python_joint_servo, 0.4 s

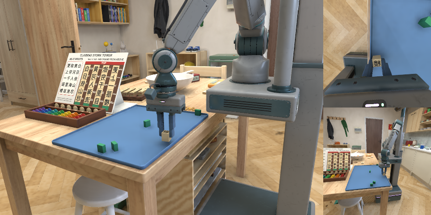R joints -98 46 -33 112 44 34 117, 210 446 41, 1 0 -100, 99 14 1, 23. Torso joints 496. Base. Camera -159 1058 334, 51 -81 -28, -85 -52 -5
arm.servo_j([-1.703, 0.802, -0.578, 1.963, 0.761, 0.598, 2.040])
arm.gripper.move(0.023)
torso.move(0.496)
base.move(0.000, 0.000, 0.000)

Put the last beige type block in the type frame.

arm.servo_j([-1.683, 0.688, -0.607, 2.021, 0.662, 0.625, 1.920])
arm.gripper.move(0.013)
